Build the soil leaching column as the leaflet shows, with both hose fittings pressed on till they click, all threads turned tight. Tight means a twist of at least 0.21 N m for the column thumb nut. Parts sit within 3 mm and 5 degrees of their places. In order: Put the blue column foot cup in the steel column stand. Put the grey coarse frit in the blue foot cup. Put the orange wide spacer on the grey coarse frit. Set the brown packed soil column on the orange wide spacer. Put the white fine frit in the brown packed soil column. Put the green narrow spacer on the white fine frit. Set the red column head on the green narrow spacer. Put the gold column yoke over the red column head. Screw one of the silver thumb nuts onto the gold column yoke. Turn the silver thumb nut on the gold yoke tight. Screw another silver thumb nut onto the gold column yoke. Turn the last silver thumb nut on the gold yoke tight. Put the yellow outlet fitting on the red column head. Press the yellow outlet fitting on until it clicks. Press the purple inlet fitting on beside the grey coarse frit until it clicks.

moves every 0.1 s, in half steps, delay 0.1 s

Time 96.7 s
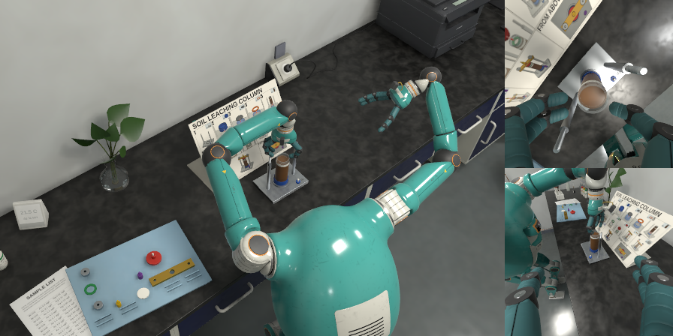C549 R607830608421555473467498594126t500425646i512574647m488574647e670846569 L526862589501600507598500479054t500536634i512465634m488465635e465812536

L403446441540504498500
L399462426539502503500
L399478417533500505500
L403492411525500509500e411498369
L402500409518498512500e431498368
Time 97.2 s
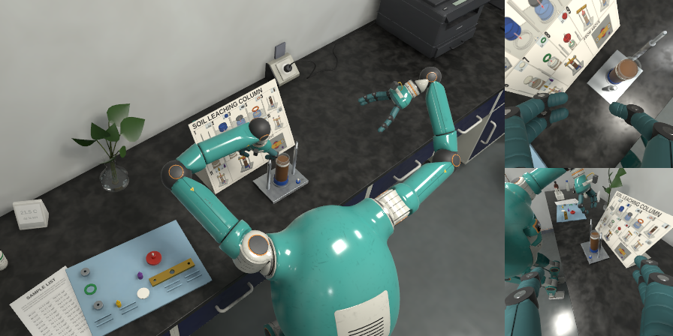C549 R607830608421555473467498594126t500425646i512574647m488574647e670846569 L499851571500591541597510479054t500536634i512465634m488465635e435809505

L404504409510498515500e445504368
L402508409503496518500e457508369
L402512409497496519500e472512371
L404512411490496518500e484510371
L404516411484494516500
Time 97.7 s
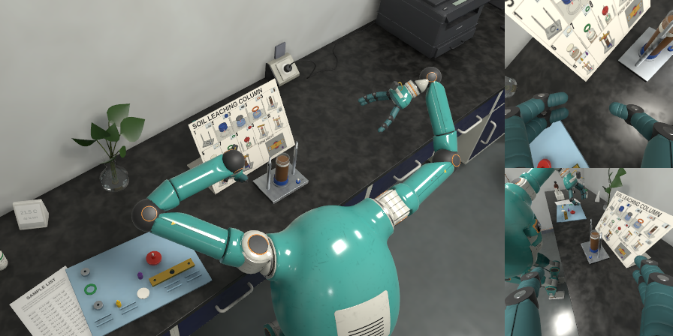C549 R607830608421555473467498594126t500425646i512574647m488574647e670846569 L476853549487587548595524482054t500536634i512465634m488465635e425811476

L406520408480494513500
L408522408479496509500
L412528407477496507500
L416534405477496505500
L422542404478496501500
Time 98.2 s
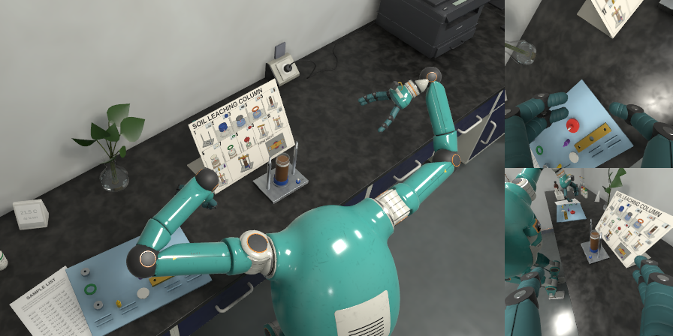C549 R607830608421555473467498594126t500425646i512574647m488574647e670846569 L450859524475592532593532481054t500536634i512465634m488465635e429814441

L427550401482496499500e560510395
L431558401483498496500e565510404
L436564402485500494500e565506420
L438570404486500490500e560502437
L442576407486500486500e546500455
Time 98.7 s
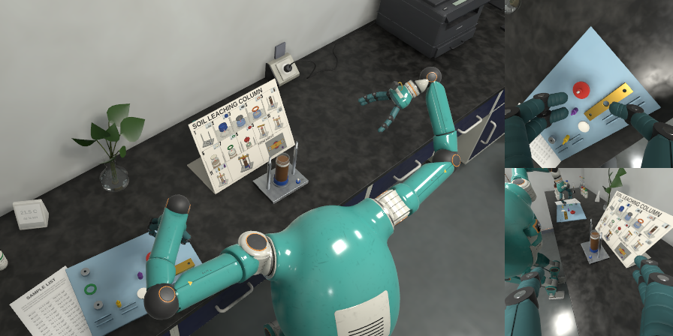C549 R607830608421555473467498594126t500425646i512574647m488574647e670846569 L429875495478597515594524478054t500536634i512465634m488465635e448817411

L443580411485500482500e529500476
L446578417485500480500e513500490
L456568430487500482500e498500500
L464556443490500485500e493498505
L474542457492500489500e491500507
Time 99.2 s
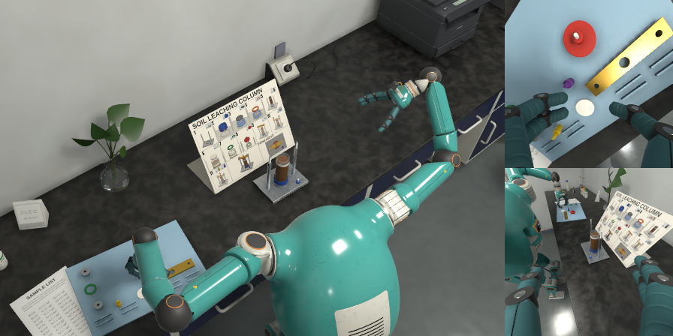C549 R607830608421555473467498594126t500425646i512574647m488574647e670846569 L416895474496600503597505476054t500536634i512465634m488465635e451816408

L484528474495500493500
L492512487
hold
hold
hold
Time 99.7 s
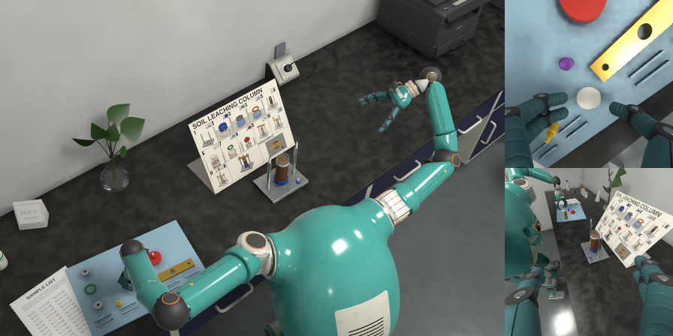C549 R607830608421555473467498594126t500425646i512574647m488574647e670846569 L413900469500600500597500476054t500536634i512465634m488465635e450817409

hold
L500506500498500500500t500496496i500506496m500505496
L500514500t500495496
L500516500498500498500
L502516500m500503499
L502516500i500501500
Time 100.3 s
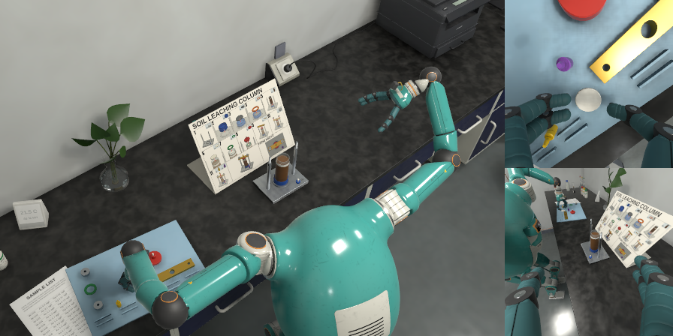C549 R607830608421555473467498594126t500425646i512574647m488574647e670846569 L413903469501600499597499476044t500531630i512470631m488469631e448816411

L500516500t500499500
L500516500t500501501i500503499m500502499
L500514500t500499500i500501500m500500499
L500508500m500500499
Lm500499500
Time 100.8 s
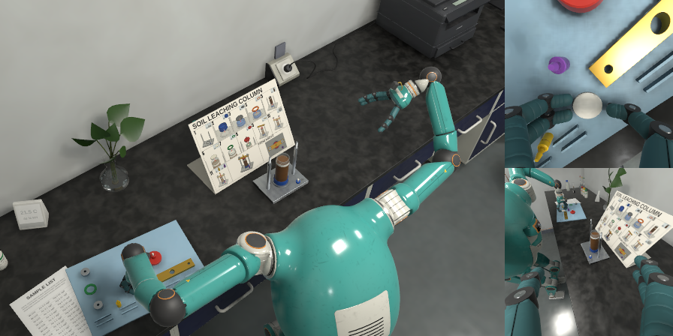C549 R607830608421555473467498594126t500425646i512574647m488574647e670846569 L413907469501600499597499476042t500531630i512472630m488472630e447816412

hold
Li500499500
hold
hold
L500502500
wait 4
Li500500501
hold
hold
Lt500495500i500505501m500504501
Li500505500
Lt500495500m500505500
Lt500497500i500505500m500505500
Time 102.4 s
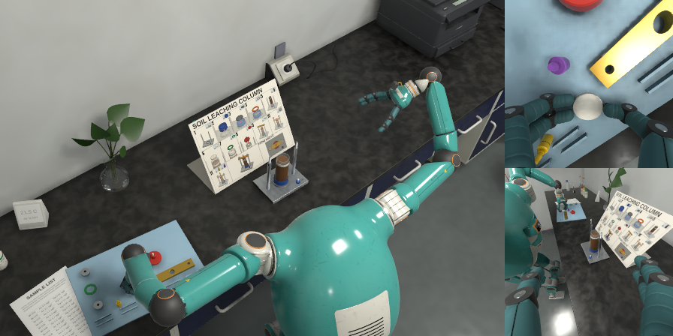C549 R607830608421555473467498594126t500425646i512574647m488574647e670846569 L413907469501600499597499476034t500526630i512475631m488474631e447816412

Lt500498500i500505500m500505500
Lt500502500i500501500m500501500
Lt500500499i500501499m500502499
Lt500499498i500502498m500502498
L502496500i500501499
L500484500t500497499i500503500m500503499
L500474500
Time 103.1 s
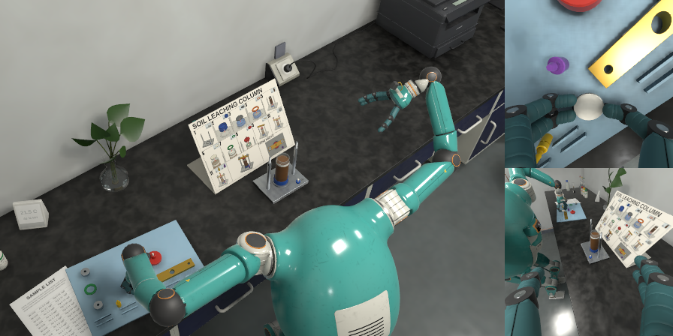C549 R607830608421555473467498594126t500425646i512574647m488574647e670846569 L413905468501600499597499476033t500526629i512477630m488476630e448816412

L500470500
L500476500
Li500502499
hold
hold
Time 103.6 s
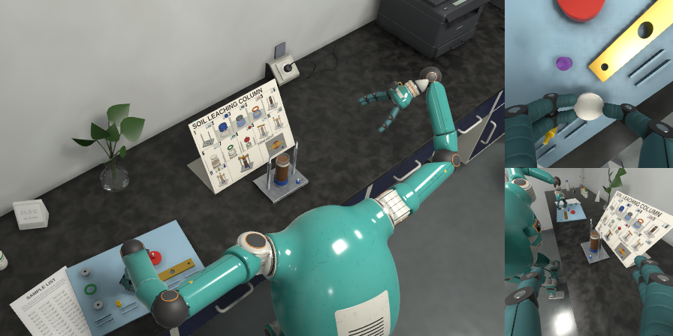C549 R607830608421555473467498594126t500425646i512574647m488574647e670846569 L413901468501600499597499476032t500526629i512477631m488476630e449816410

L514488512
L528474528
L545464544502498500500e496502503
L557460559e489506508
L564458570e478502519
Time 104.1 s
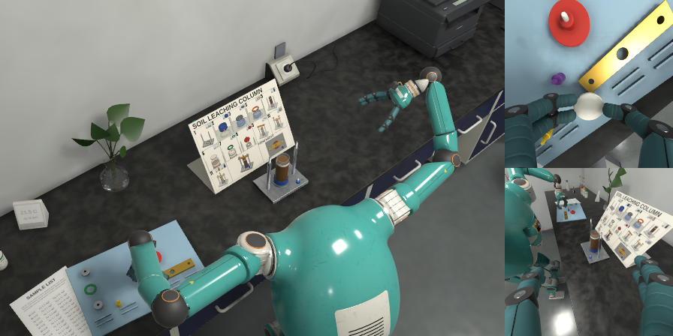C549 R607830608421555473467498594126t500425646i512574647m488574647e670846569 L420895475501600500597499477032t500526629i512477631m488476630e449815411

L567458575500498498500e466500533
L570458579e458502544
L568462577e453502555
L568466579e447504566
L566466582
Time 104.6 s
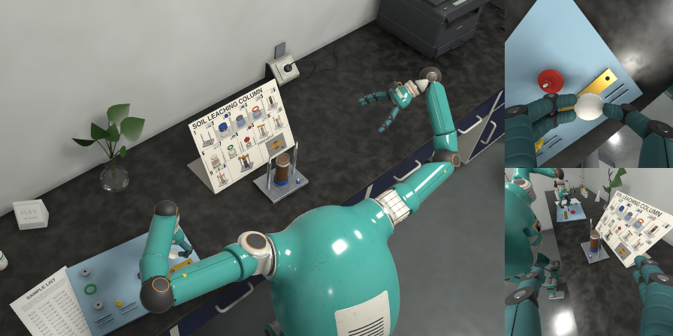C549 R607830608421555473467498594126t500425646i512574647m488574647e670846569 L440883497501600499597499478032t500526629i512477631m488476630e437816424

L568466583502500498500
L568468581
L568468581
L568468581
L568468581
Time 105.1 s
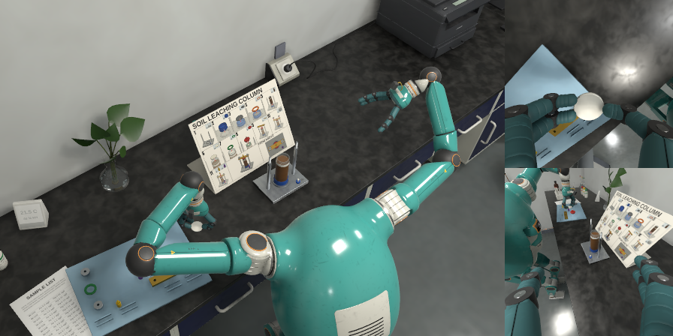C549 R607830608421555473467498594126t500425646i512574647m488574647e670846569 L459874519502600499597498477032t500526629i512477631m488476630e425816453

L568468581
L568470579502498498500e502488617
L568470579e514482615
L568468581e522486614
L570468581e530488611
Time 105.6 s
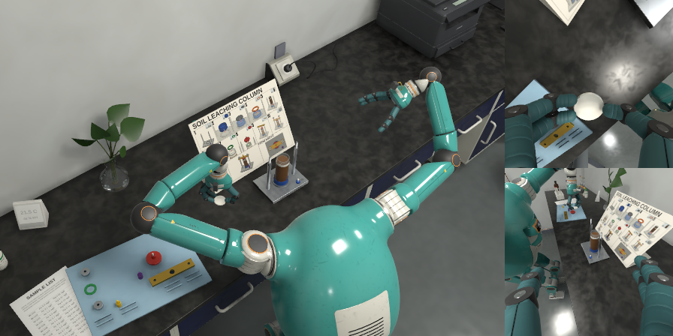C549 R607830608421555473467498594126t500425646i512574647m488574647e670846569 L477865541503600499598497478032t500526629i512477630m488476630e426813486

L568470579e539484602
L568468579e548480596
L570472579502500500500e553484591
L570472579e558486585
L570472579e566488582
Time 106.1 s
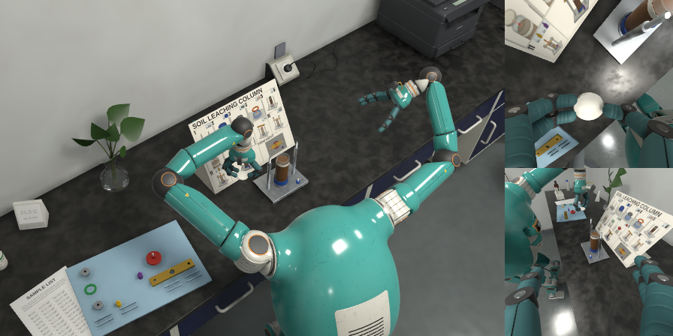C549 R607830608421555473467498594126t500425646i512574647m488574647e670846569 L496857562503600499598497478032t500526629i512477630m488476630e440809513

L570474579e571488575
L571480577e577490570
L573488576t500496499i500503499m500503500e579490561
L575508572e577504556
L576526564504498497500
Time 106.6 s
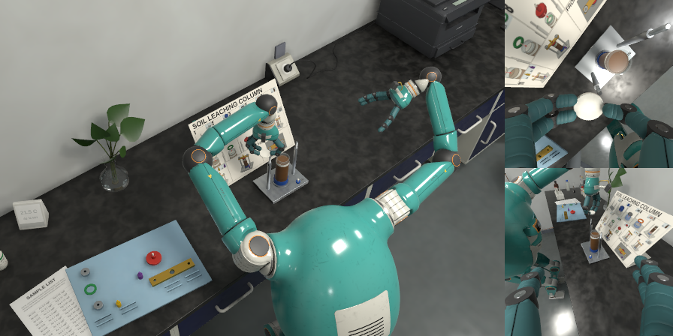C549 R607830608421555473467498594126t500425646i512574647m488574647e670846569 L516853583503600499597496478032t500526630i512477631m488476631e462807532

L567548547
L553558529
L534550515
L523536505
L510518501502498500500
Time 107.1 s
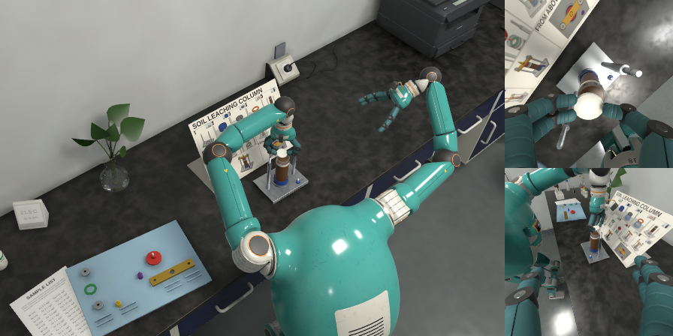C549 R607830608421555473467498594126t500425646i512574647m488574647e670846569 L529866590504600500598496479032t500526630i512477631m488476631e473813539

hold
hold
L500500500
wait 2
L500510498
L500516498
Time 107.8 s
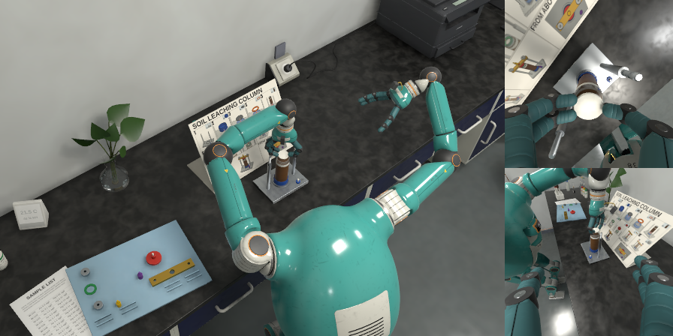C549 R607830608421555473467498594126t500425646i512574647m488574647e670846569 L529866590505600501598496480032t500526630i512477631m488476631e473813540

L500516498
L500512498
hold
hold
hold
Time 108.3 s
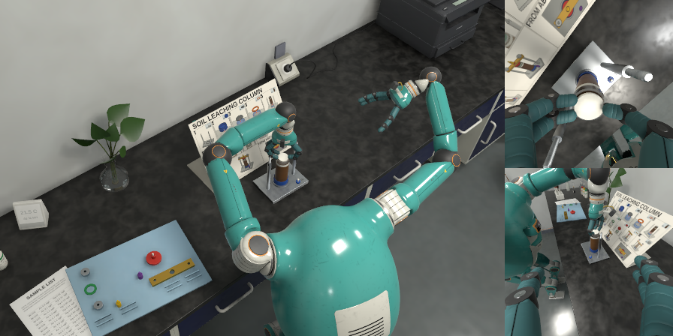C549 R607830608421555473467498594126t500425646i512574647m488574647e670846569 L529869590504600501598496480032t500526630i512478630m488477631e472815540

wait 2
Lt500498499i500501499m500501500
Lt500500499i500501500m500501500
Lt500502500i500498500m500498500
Lt500503500i500497500m500497500
Lt500504500i500495500m500495500
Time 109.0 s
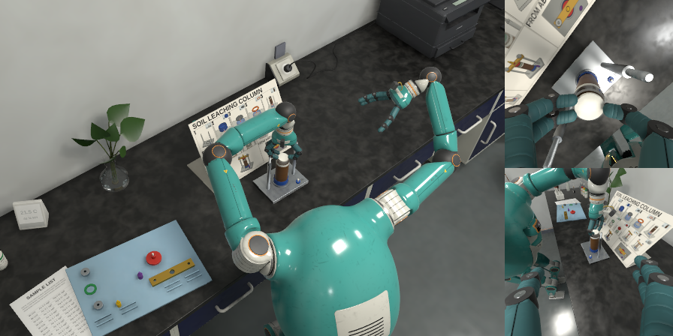C549 R607830608421555473467498594126t500425646i512574647m488574647e670846569 L529869590504600501598496480033t500527630i512477630m488477630e472815540

Li500495500m500495501
Lt500503500i500495500m500495501
Lm500496501
Lm500496501
Li500498501
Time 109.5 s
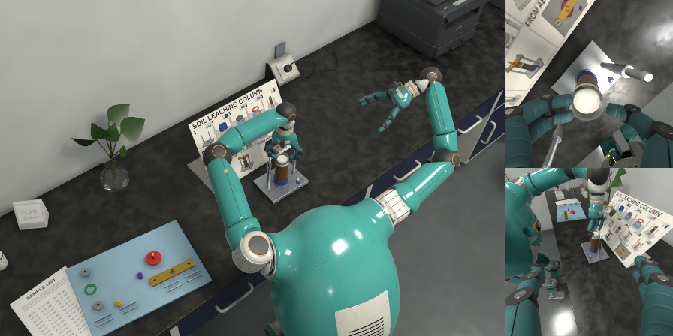C549 R607830608421555473467498594126t500425646i512574647m488574647e670846569 L529869590504600501598496480042t500531630i512472630m488472630e472815540

L496492501502500500500m500496502
L488472498504500499500i500499501
L471452492512500498500t500499500m500499500
L445442484520500499500m500502500
L419442471529500502500i500501500m500502499
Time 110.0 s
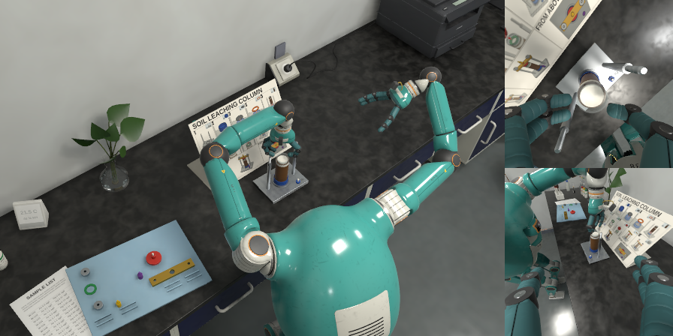C549 R607830608421555473467498594126t500425646i512574647m488574647e670846569 L525862589505600507598497480045t500531630i512470631m488469631e464810534

L401446455535498505500t500499500e396466408
L393458440535498507500e396472392
L393476426532496510500e405484382
L398492420526496514500
L399502415520496515500
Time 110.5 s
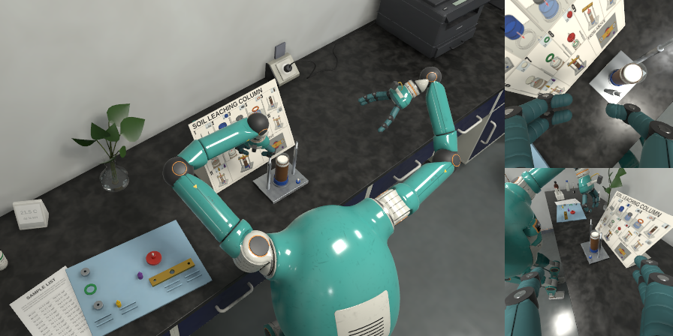C549 R607830608421555473467498594126t500425646i512574647m488574647e670846569 L497852575498593538598509483042t500530630i512471631m488471630e438805505

L399506413512496516500
L399512413506494517500
L399516415503494518500
L399520417498494516500
L400520419494494517500
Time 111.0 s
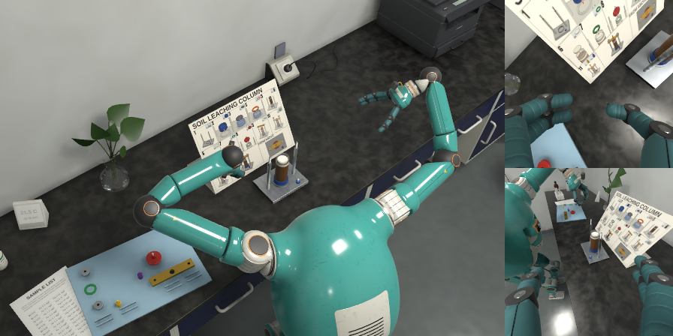C549 R607830608421555473467498594126t500425646i512574647m488574647e670846569 L470855552482587546596526489042t500530630i512471631m488471630e425811471

L400522419490492518500
L400526419488492516500
L400528419488492514500
L402532419486492514500
L402534419486494512500e535520402
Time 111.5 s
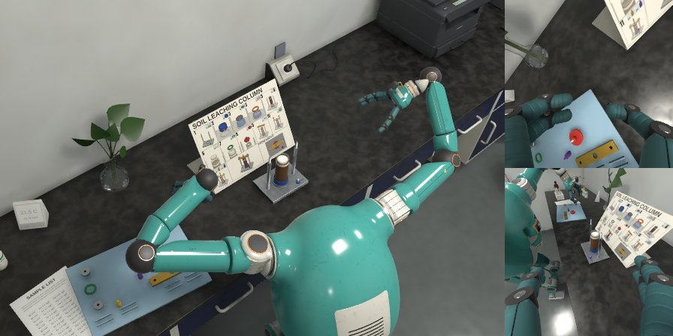C549 R607830608421555473467498594126t500425646i512574647m488574647e670846569 L442861530466587537592539492042t500530630i512471631m488471630e429816439

L402538421485494508500e536524412
L404540421486494504500
L402542419484494500500
L404544421485496496500
L402548421484496490500e527504464
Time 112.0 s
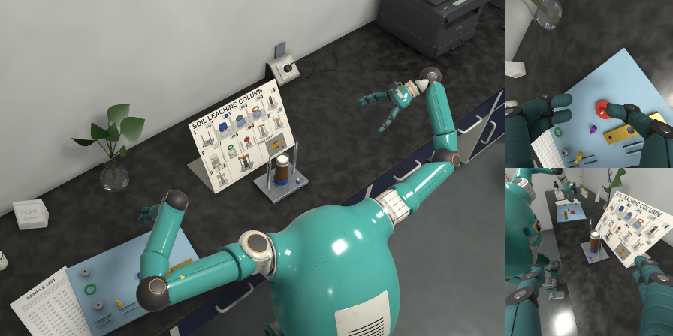C549 R607830608421555473467498594126t500425646i512574647m488574647e670846569 L415872508462589524591541491042t500530630i512471631m488471630e440819419

L402550423486496486500e515506480
L404552425485496482500e503502495
L404554423485498480500e491500509
L407554426486498476500e479500525
L407556428486498474500e467500541
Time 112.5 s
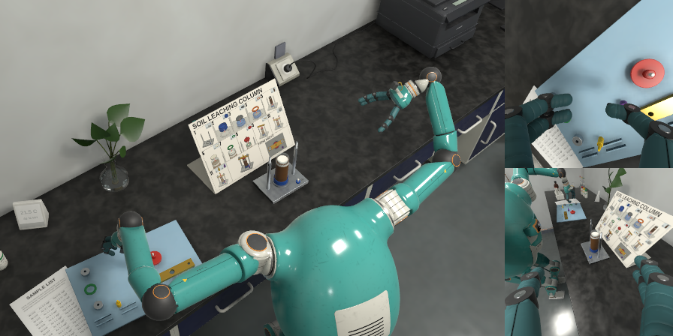C549 R607830608421555473467498594126t500425646i512574647m488574647e670846569 L392885490475596512596527490042t500530630i512471631m488471630e441820417

L414554435486498474500e461502554
L425544444489498477500e462504558
L443534456492498483500
L461522469494500489500
L475512481495500495500
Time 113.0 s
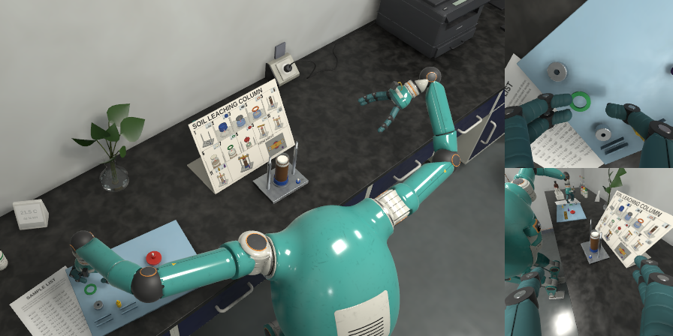C549 R607830608421555473467498594126t500425646i512574647m488574647e670846569 L370899473498600502599502490042t500530630i512471631m488471630e430820433

hold
hold
hold
hold
hold
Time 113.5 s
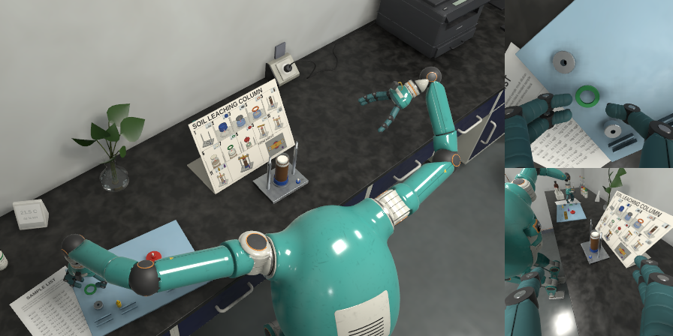C549 R607830608421555473467498594126t500425646i512574647m488574647e670846569 L368900471500600500599500490042t500530630i512471631m488471630e430820435

L500520498502500498500
L498536498501500496500
L498538500
L500528502
L502514500
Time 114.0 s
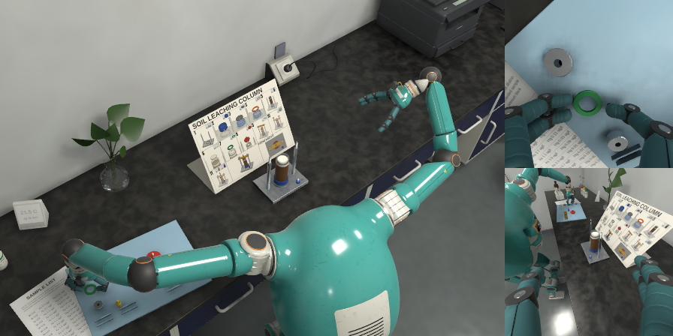C549 R607830608421555473467498594126t500425646i512574647m488574647e670846569 L368907471502600501599498490042t500530630i512471631m488471630e428821438

hold
hold
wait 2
Lt500495500i500505500m500505500
hold
Lt500495500
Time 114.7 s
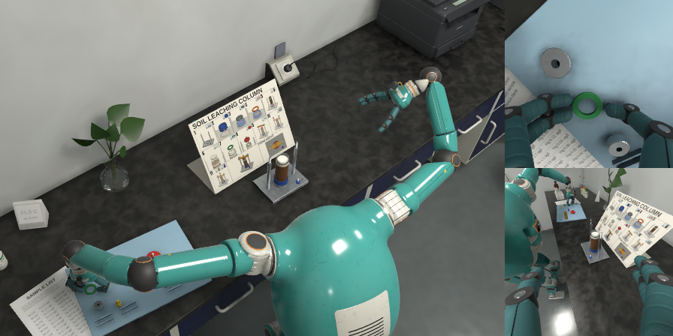C549 R607830608421555473467498594126t500425646i512574647m488574647e670846569 L368907471501600501599499490037t500527630i512473630m488474630e428821438

L500502500i500505500m500505500
Lt500498499i500505500m500505500
Lt500503499i500502500m500500501
Lt500500499i500501500m500501500
Lt500498499i500501499m500501499
L500496500t500496499i500503499m500503499
L500486500
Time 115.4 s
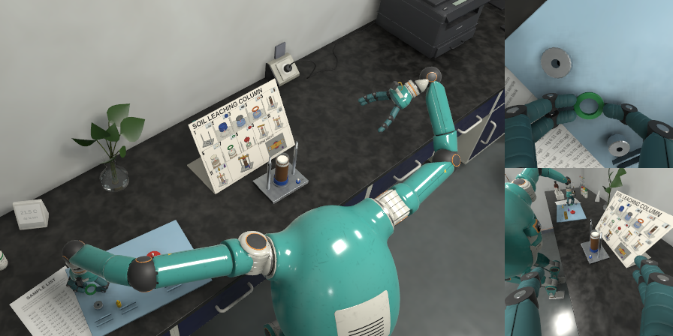C549 R607830608421555473467498594126t500425646i512574647m488574647e670846569 L368907471501600501599499490033t500526629i512476630m488477630e428821438

L500474500
L500470500m500503499
L500476500
hold
hold
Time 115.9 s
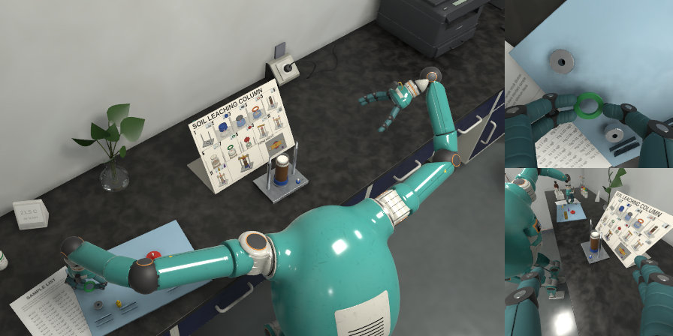C549 R607830608421555473467498594126t500425646i512574647m488574647e670846569 L368901471501600501599499490032t500526629i512476630m488477630e429820436

hold
hold
L514494516
L531488532
L549482550
L563478562
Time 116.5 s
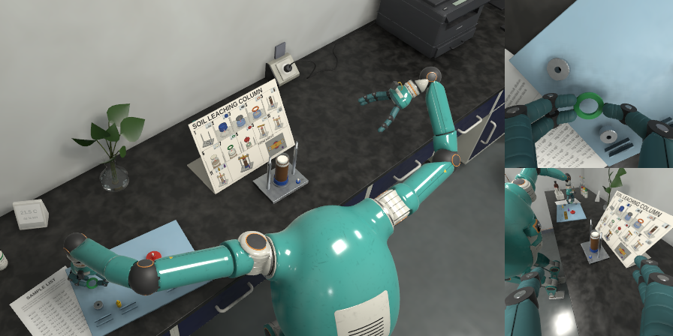C549 R607830608421555473467498594126t500425646i512574647m488574647e670846569 L373899476501600501599499490032t500526629i512477630m488477630e430820434

L575472576e505502489
L583470585
L588468591
L590468590
L590468590
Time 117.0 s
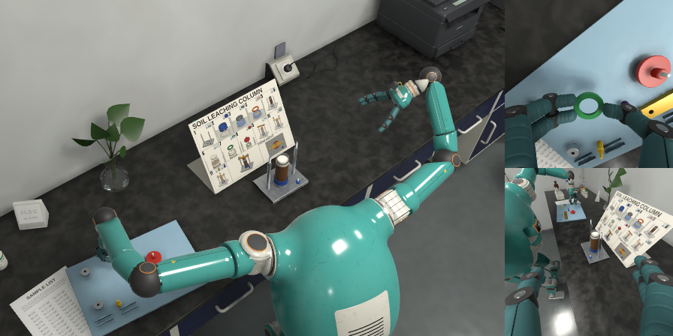C549 R607830608421555473467498594126t500425646i512574647m488574647e670846569 L394891497501600500599499489032t500526629i512477630m488477630e430819435

L590468592502500498500
L588468591
L588468591
L588470591
L590470590
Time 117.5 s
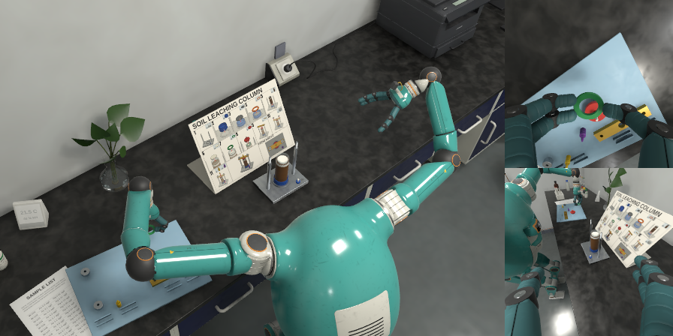C549 R607830608421555473467498594126t500425646i512574647m488574647e670846569 L419883521502600500599498489032t500526629i512477630m488477630e425818450

L589468588e490482588
L592468590e497476595
L592470590
L591474588
L591472588
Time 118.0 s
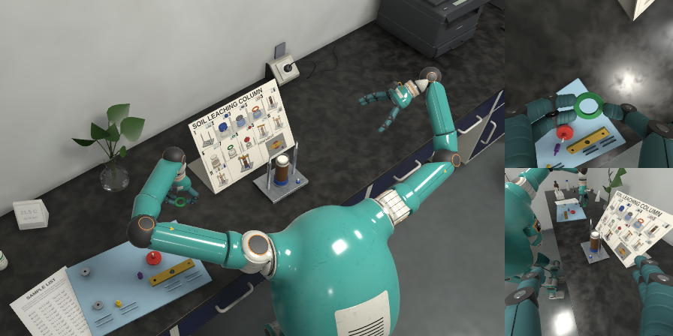C549 R607830608421555473467498594126t500425646i512574647m488574647e670846569 L443875545502600499599498489032t500526629i512477630m488477630e425813476

L593472588e527480607
L593474586e537478604
L595476586e547478602
L595478586502502500500
L597478585
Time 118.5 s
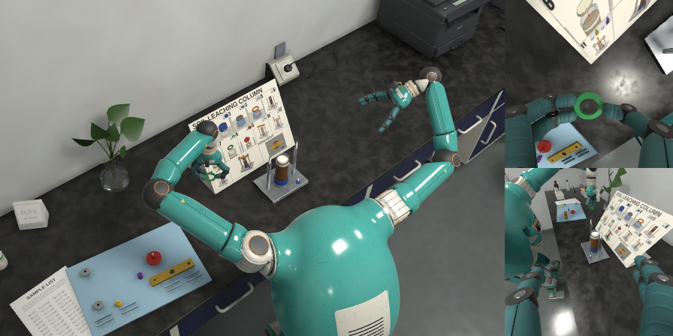C549 R607830608421555473467498594126t500425646i512574647m488574647e670846569 L466868566502600499599498489032t500526629i512477630m488477630e433808500

L600480579500502498500
L605484572500504498500e577492586
L612490561502504500500e581488575
L618494548502504500500
L624500531502506500500
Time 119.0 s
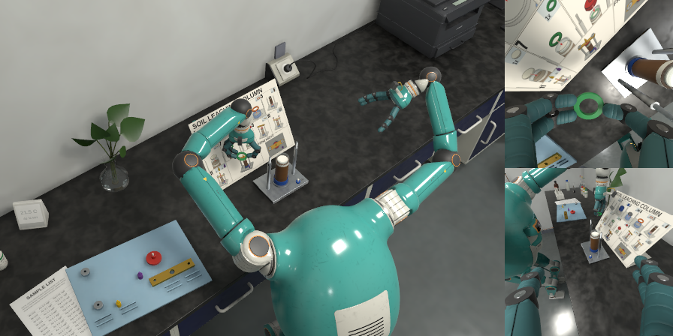C549 R607830608421555473467498594126t500425646i512574647m488574647e670846569 L498863587503600499599497486032t500526629i512477630m488477630e458806528

L620508517502508500500
L604512507502508500500
L587514500502506500500
L562512497
L540508496500502498500e525496509
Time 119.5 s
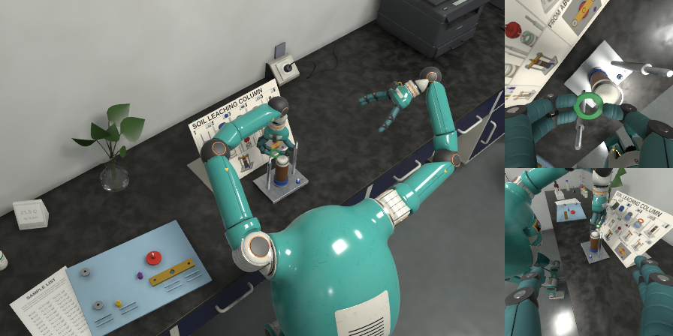C549 R607830608421555473467498594126t500425646i512574647m488574647e670846569 L524865590503600499598497480032t500526629i512477630m488477630e472807537

L518504499500502498500
L506502499
hold
hold
hold
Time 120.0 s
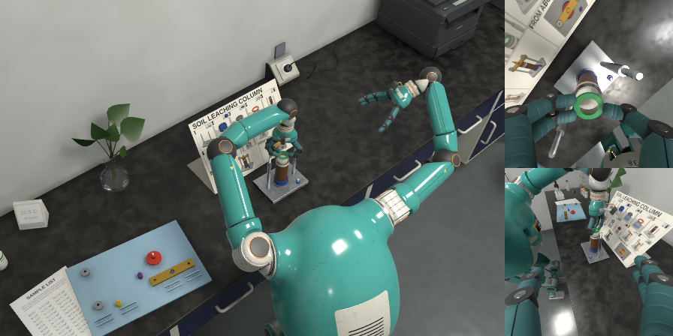C549 R607830608421555473467498594126t500425646i512574647m488574647e670846569 L529867590503600499598496479032t500526629i512477630m488477630e475806538

L498508500
L498516500
L500516500
L500510498
L500506498
